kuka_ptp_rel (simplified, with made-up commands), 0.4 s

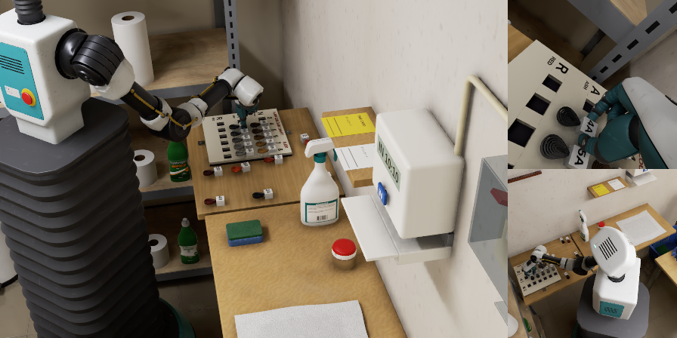R joints 30 5 65 33 -65 -47, 586 -196 852, 5 5 -100, 77 63 7, 8, tips 16 32 124, 16 65 125, 7 45 62, -10 43 56, -22 42 51. Torso joints 454. Base. Camera -1058 -1338 2092, 67 46 -58, 53 -85 -5

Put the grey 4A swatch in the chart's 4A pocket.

PTP_REL {A1 -0.17, A2 0.06, A3 1.48, A4 -0.26, A5 -1.09, A6 0.78}
GRIP(14.7)
SET_thumb({thumb_x -0.1, thumb_y -6.2, thumb_z 0.5})
SET_index({index_x -0.3, index_y 5.1, index_z 0.5})
